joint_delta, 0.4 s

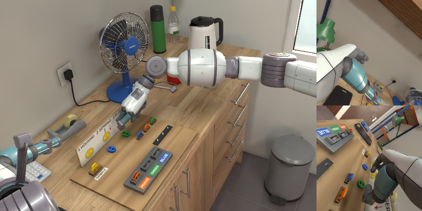R joints 89 47 -63 71 110 -55 -79, 898 -278 67, 39 13 -91, 15 97 20, 27, tips 24 25 133, 25 91 135, 9 54 93. L joints 75 34 -5 104 60 -76 73, 814 240 456, 31 -87 -37, -94 -34 1, 119, tips 21 13 152, 30 -130 154, 6 -130 154. Torso joints 478. Camera 357 549 873, 35 -72 -60, -92 -38 -8

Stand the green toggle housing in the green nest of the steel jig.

R533443492378502359293500i500500499m500500500 L501500501500501500500500
